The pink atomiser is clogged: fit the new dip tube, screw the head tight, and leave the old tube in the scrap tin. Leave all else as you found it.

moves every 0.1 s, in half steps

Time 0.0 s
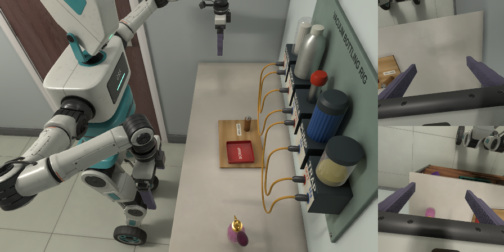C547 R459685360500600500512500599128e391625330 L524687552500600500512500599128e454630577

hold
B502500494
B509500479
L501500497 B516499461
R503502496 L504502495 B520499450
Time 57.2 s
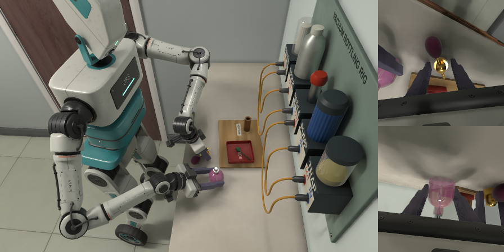C547 R511743402581547535460500592060e390707344 L499746433528594520456494589050e498661490

L505514504
hold
hold
L500500500500500500472
hold
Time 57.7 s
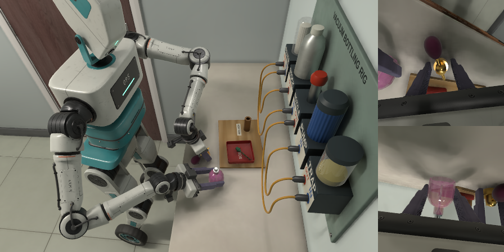C547 R511743402581547535460500592060e390707344 L499747434528594520455495589048e498661490

hold
hold
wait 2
L499492498
L500482497
L502468496497498500500
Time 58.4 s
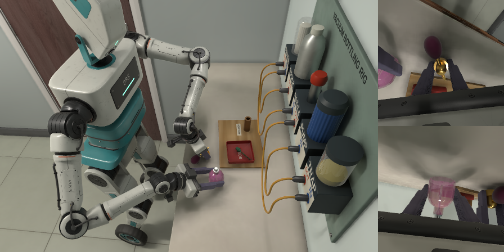C547 R511743402581547535460500592060e390707344 L499745433528594520456494589034e498661490

L502454493496494501500
L505442484494488502500
L508434471491480504500
L513434453485466506500e496474485
L516442438480456510500e491476474
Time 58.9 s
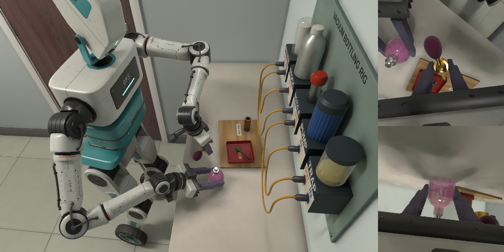C547 R511743402581547535460500592060e390707344 L501732429524596517445499583034e498654489

L518450424477448512500e488490467
L522460416477442512500e482500459
L523478420480442513500e479506456
L521490427482446513500e478508457
L515500444486458511500
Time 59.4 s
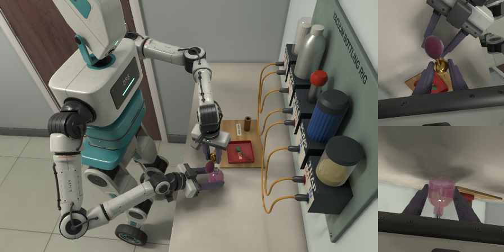C547 R511743402581547535460500592060e390707344 L507721406504600504408502540034e493654478

L511506462490472507500
L506508481495486504500
L502508493
L502506499499500498500
hold
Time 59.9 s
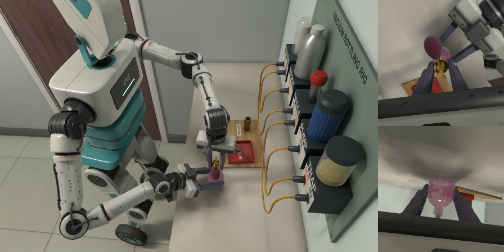C547 R511743402581547535460500592060e390707344 L508723401500600500404500527034e490656474

hold
hold
L500502500
L500506500
L500512500
L500516497
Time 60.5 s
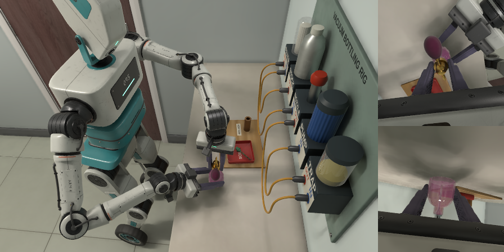C547 R511743402581547535460500592060e390707344 L508724401500600500404500528034e490657474

L500520497
L500522500
L500520500
L500516500
L499510498
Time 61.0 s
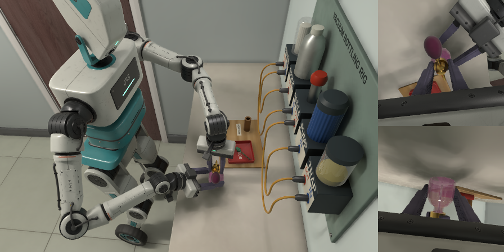C547 R511743402581547535460500592060e390707344 L508729401500600500404500528034e490659473

L500508500
hold
hold
L500508500500514500500
L499508498500532500500
L499508498500552500500
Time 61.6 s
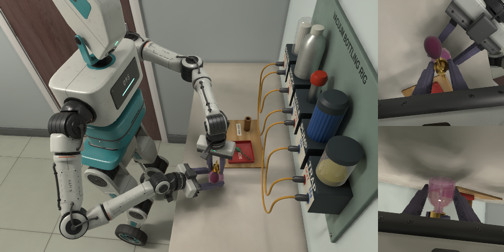C547 R511743402581548534460501592060e390707344 L508729401500600500407500538034e490660473

L499510498500568500500e499498496
L499510498500586500500e499498496
L499510498500598500500e500500500
L499510498500602500500
L499510498500604500500
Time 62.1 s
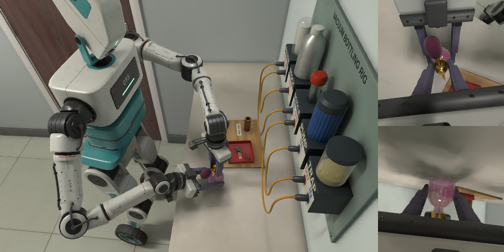C547 R511743402581547534461501592060e390707344 L508729401500600500462500593034e490659473

L497510500500604500500
L497510500500604500500
L498510501500604500500e502500499
L500508500500604500500e501498502
L500508500500604500500e500502497
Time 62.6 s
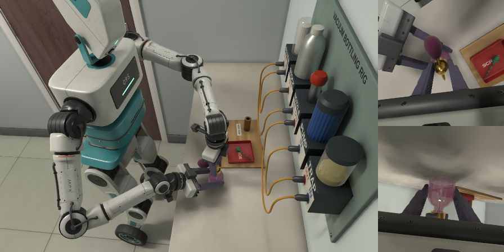C547 R511743402581548534460501592060e390707344 L508730401500600500555500584034e490659474

L500508500500604500500e500504497
L500508500500604500500e500502497
L500508500500604500500e500502497
L500506500500604500500e500502497
L500506500500604500500
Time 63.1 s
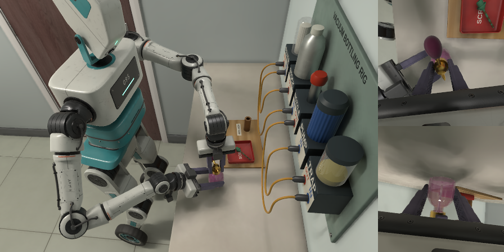C547 R511743402581548534460501592060e390707344 L508730401500600500600500502034e490659474

L500506500500604500500
L500504500500604500500e500500497
L500504500500604500500
L500504500500604500500
L500504500500604500500e500496497
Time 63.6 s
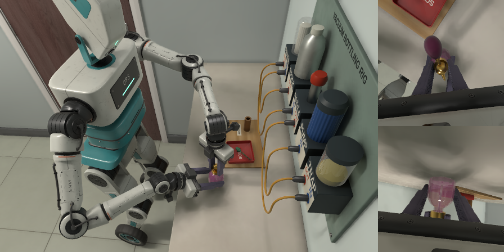C547 R511743402581548534460501592060e390707344 L508730401500600500566500425034e490659474

L500502500500602500500
L500502500500586500500
L500502500500566500516
L500502500500538500500
hold
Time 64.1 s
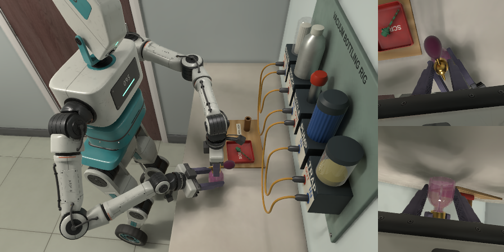C547 R511743402581548535460501592060e390708344 L508730401500600500494500400034e490659474

hold
hold
hold
hold
hold
L500472500500496500500
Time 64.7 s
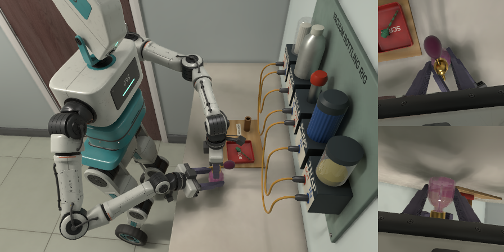C547 R511743402581547535460500592060e390707344 L508729401500600500494500400050e490659474

L500446500500490500500
L500434500500470500500
L500440500502448499500e497462500
L500462500500426500500e499472496
L497488500500408500500
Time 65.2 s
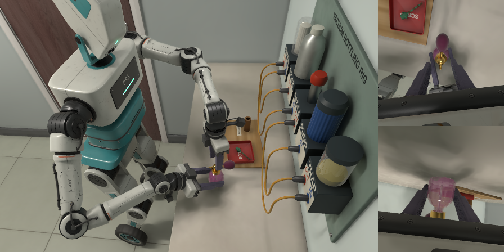C547 R511743402581547535460501592060e390707344 L508716401500600500539500408050e490650474

L500502500500400500500
L500500500500400500500
L500500500500398500500e499496496
L500500500500398500500
L500500500500400500500
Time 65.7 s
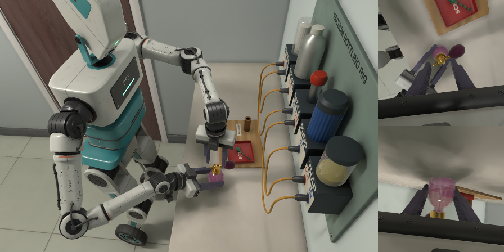C547 R511743402581547535460500592060e390707344 L508716401500600500598500479050e490651474

L500502500500400500500
L500502500500398500500e499496496
L500500500500398500500
L500498500500398500500
L500500500500400500500
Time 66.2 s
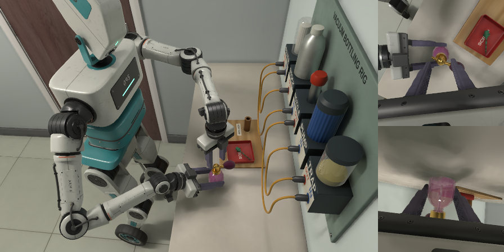C547 R511743402581548535460500592060e390707344 L508716401500600500573500568050e490651474

L500500500500400500500e500498500
L500500500500398500500
L500500500500398500500
L498502501500402500500e501498504
L500508500500412500500
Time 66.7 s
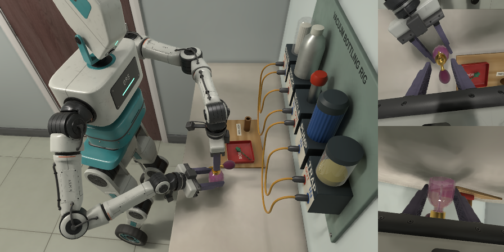C547 R511743402581547535460501592060e390707344 L508716401500600500497500600050e490650474

L500518500500424500500
L500544500500450500500
L500566500500476500500
L500558500500490500500
L500536500499498498472e501514502
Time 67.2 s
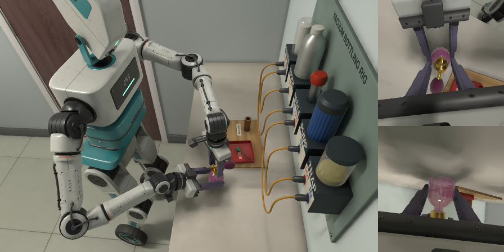C547 R511743402581548535460500592060e390707344 L508729401500600500457499590050e490657473

L500518500499500498500e502502499
hold
hold
hold
L500498500
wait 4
L500496500
hold
hold
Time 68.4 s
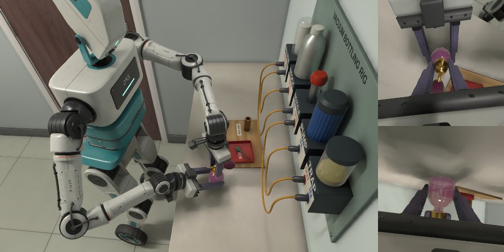C547 R511743402581547535460500592060e390707344 L508730401500600500458500591034e490657474

L500496500500526500500
L500498500500554500500
L500498500500578500500
L500498500500594500500
L500498500500600500500e500494497
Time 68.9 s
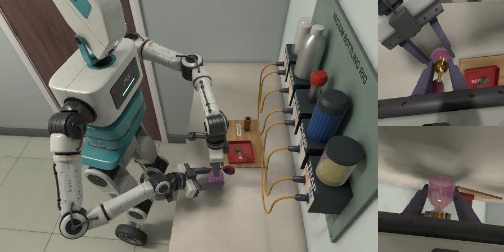C547 R511743402581547535460500592060e390707344 L508730401500600500511500599035e490658474

L500498500500602500500
L500496500500602500500
L500496500500602500500
L500498500500602500500
L500498500500602500500e500494497
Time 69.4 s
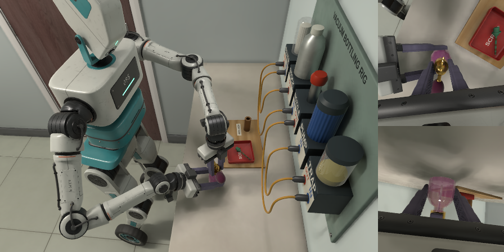C547 R511743402581547535460500592060e390707344 L508730401500600500588500548035e490658474

L500498500500602500500
L500496500500602500500
L500498500500602500500
L500498500500602500500
L500498500500602500500e500494497
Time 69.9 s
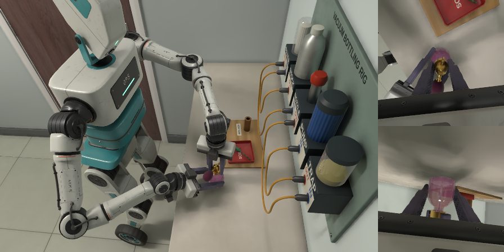C547 R511743402581547535460500592060e390707344 L508730401500600500590500456035e490658474

L500496500500602500500
L499496498500602500500
L499498498500602500500
L499498498500602500500e500496503
L500496500500602500500
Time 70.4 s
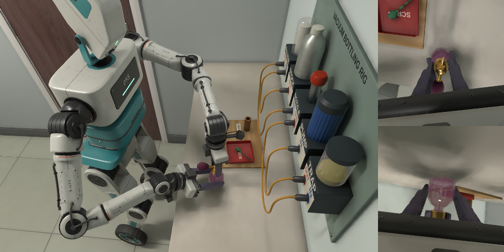C547 R511743402581547535460500592060e390707344 L508730401500600500516500401035e490658473

L500496500500602500500
L498498501500602500500
L498498501500602500500e502494503
L500498500500598500500
L500496500500584500500
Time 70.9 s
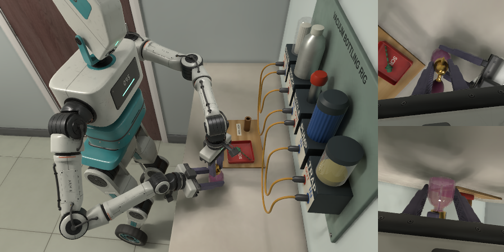C547 R511743402581547535460501592060e390708344 L508730401500600500429500430035e490658474

L500496500500566500516
L500496500500538500500
hold
hold
hold
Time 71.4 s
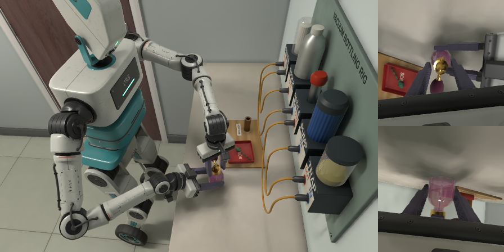C547 R511743402581547535460501592060e390707344 L508730401500600500411500455051e490658474

hold
hold
L500502500
L500504500
hold
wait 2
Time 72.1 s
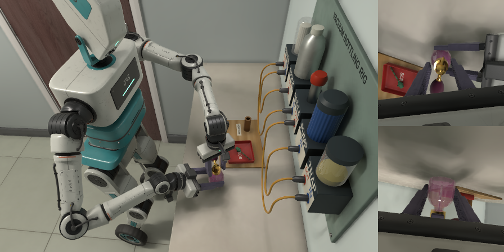C547 R511743402581547535460501592060e390707344 L508730401500600500411500455051e490658474

L500472500500496500500
L500446500500488500500
L500434500500470500500e500460500
L500442500500448500500e499462498
L500464500500424500500e499480498
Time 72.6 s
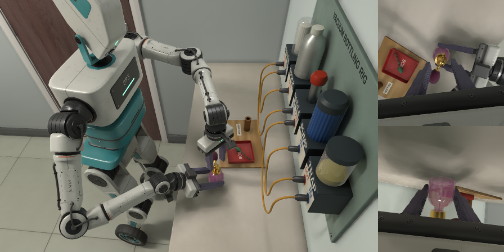C547 R511743402581547535460501592060e390707344 L508717401501600500428500430051e490651474

L500488500500406500500e498494501
L500500500500398500500e499498498
L500500500500396500500
L500500500500396500500
L500500500500396500500
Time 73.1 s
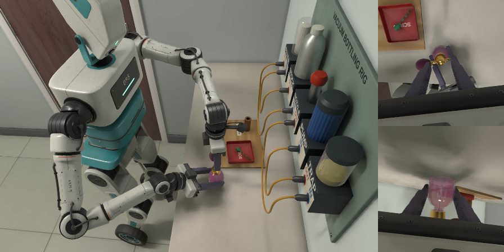C547 R511743402581547535460501592060e390707344 L508716401500600500516500401051e490650474

L500500500500396500500e499492498
L498502501500396500500
L500500500500396500500
L500500500500396500500
L500500500500398500500
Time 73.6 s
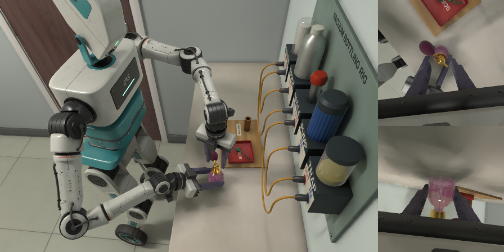C547 R511743402581547535460501592060e390707344 L508716401500600500591500458051e490650474

L500500500500398500500e500494503
L501500502500396500500
L500500500500396500500
L500500500500396500500
L500500500500396500500e500496500
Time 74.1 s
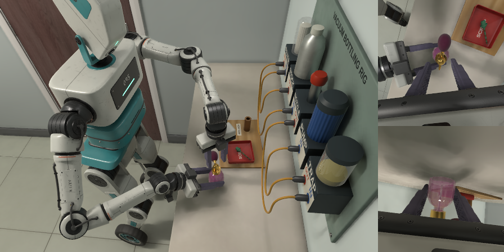C547 R511743402581547535460501592060e390707344 L508716401500600500585500552051e490650474

L500500500500396500500
L500500500500396500500
L500500500500398500500e499494498
L500500500500398500500
L500500500500396500500
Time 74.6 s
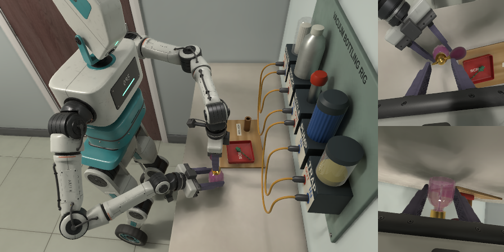C547 R511743402581547535460501592060e390707344 L508716401500600500515500599051e490648474

L500500500500396500500
L500500500500396500500e499490498
L497500500500396500500
L500500500500396500500
L500502500500400500500
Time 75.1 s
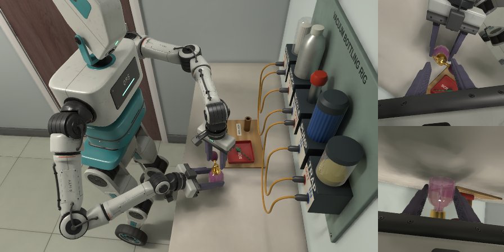C547 R511743402581547535460501592060e390707344 L508716401500600500426500567051e490648473

L500508500500410500500
L500518500499424498500
L500544500499448498500e503514500
L500564500500474500500
L500558500500490500500
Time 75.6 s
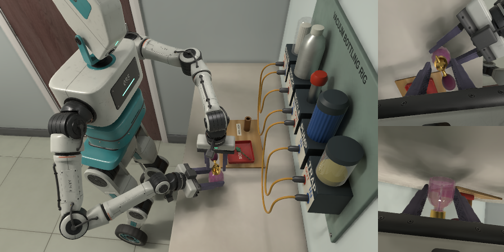C547 R511743402581547535460501592060e390707344 L508727401500600500401500513051e490651473

L500536500500498500472
L500518500500500500500
hold
hold
hold
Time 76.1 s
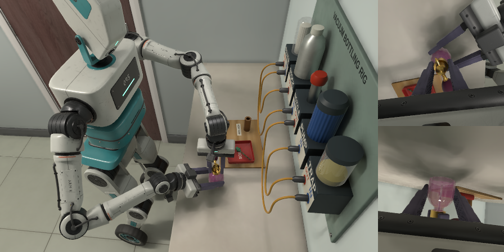C547 R511743402581547535460501592060e390707344 L508730401500600500401500512034e490654473

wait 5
L500498500
hold
hold
L500498500500528500500
L498498501500558500500
L498498501500582500500
L500498500500598500500e500500500
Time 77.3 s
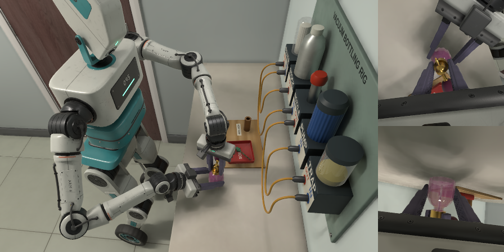C547 R511743402581547535460501592060e390707344 L508730401500600500417500557034e490655473

L500498500500606500500
L500498500500608500500
L500498500500608500500e500498497
L500498500500608500500
L500498500500608500500
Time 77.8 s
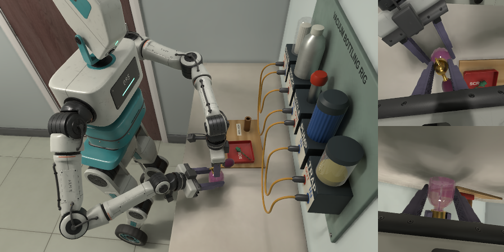C547 R511743402581547535460500592060e390707344 L508731401500600500504500600034e490655473

L500498500500608500500
L500498500500608500500e500494500
L500498500500608500500
L500498500500608500500
L500498500500608500500
